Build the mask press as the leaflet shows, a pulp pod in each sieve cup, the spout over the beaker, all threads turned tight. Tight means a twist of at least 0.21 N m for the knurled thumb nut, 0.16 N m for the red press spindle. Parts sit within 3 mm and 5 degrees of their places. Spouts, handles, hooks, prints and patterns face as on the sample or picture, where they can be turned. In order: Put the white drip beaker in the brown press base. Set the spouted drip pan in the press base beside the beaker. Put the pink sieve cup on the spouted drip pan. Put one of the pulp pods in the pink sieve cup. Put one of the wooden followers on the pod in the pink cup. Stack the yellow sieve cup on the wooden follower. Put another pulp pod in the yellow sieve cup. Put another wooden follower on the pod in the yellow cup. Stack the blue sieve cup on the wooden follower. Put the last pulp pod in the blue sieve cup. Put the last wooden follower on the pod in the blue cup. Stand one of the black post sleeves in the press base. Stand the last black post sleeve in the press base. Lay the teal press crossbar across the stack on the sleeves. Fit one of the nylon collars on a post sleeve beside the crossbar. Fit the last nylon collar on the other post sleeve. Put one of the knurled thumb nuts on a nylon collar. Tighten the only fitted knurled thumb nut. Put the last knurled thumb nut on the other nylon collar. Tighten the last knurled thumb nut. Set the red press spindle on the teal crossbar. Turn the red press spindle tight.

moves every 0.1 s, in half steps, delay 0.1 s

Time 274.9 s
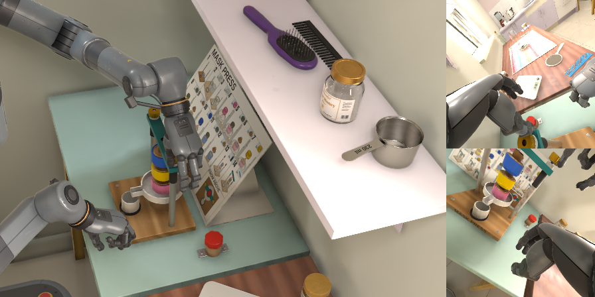C543 R458819503501600499595499531028t516524623i526570625m506569624r487540567e400745416 L495775522501600500452500588066t519491624i528410625m506409624r487460567e423747604

L508502540t499506500
L526502532t497506499
L538502517t495505499
L542500497t494501499
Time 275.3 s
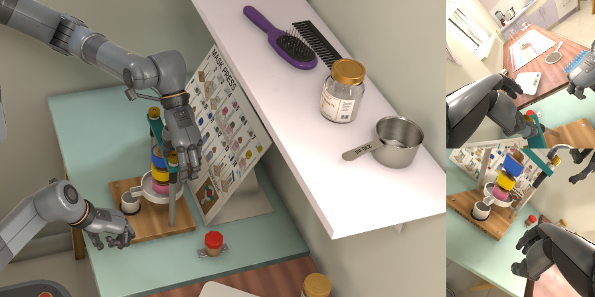C543 R458819503501600499595499531028t516524623i526570625m506569624r487540567e401745416 L496775528501600500452500588073t524498624i528410625m506409624r487460567e421748609

L534500475t493497500
L519500458t494495500
L495498453t497494501
L473496459t501494501
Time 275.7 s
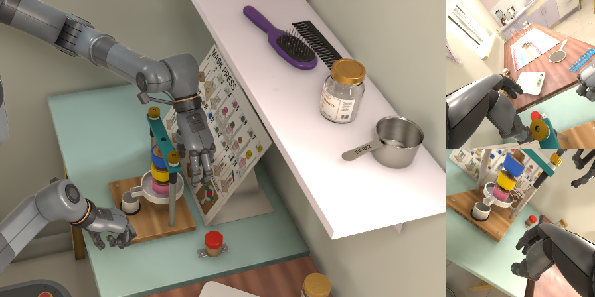C543 R459819503501600499595500532028t516524623i526570625m506569624r487540567e401745417 L503775525501600500452500588076t512501623i528410625m506409624r487460567e425745604

L461496480t505495501
L454498501t508498501
L466502525t509503500
L484502541t506507500
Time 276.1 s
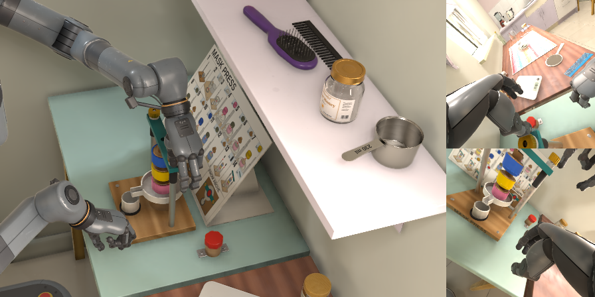C543 R458819502501600499595500531028t516524623i526570625m506569624r487540567e401745416 L495775521501600500453501588064t515489624i528410625m506409624r487460567e424747604

R501500503 L506504543t504510500
L524504537t499511499
L539502520t495509499
L544500498t495504499
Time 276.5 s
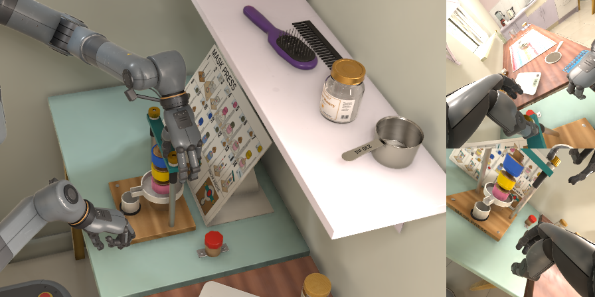C543 R458819503501600499595499531028t516524623i526570625m506569624r487540567e401745416 L496775529501600500451500587075t524500623i528410625m506409624r487460567e421748609

L534500475t494499500
L517498457t495496500
L494498455t497494501
R497500497 L473498459t501493501
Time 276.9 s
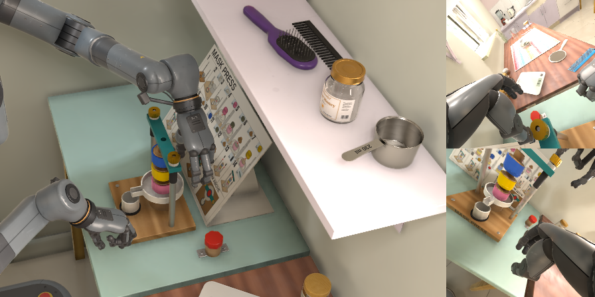C543 R459819503501600499595500532028t516524623i526570625m506569624r487540567e401745417 L503776525501600500452500588078t512503622i528409625m506409624r487460567e425745604

L460498477t505494501
R496498499 L451498498t509497501
R497498501 L461502523t509503501
L482502540t507507500
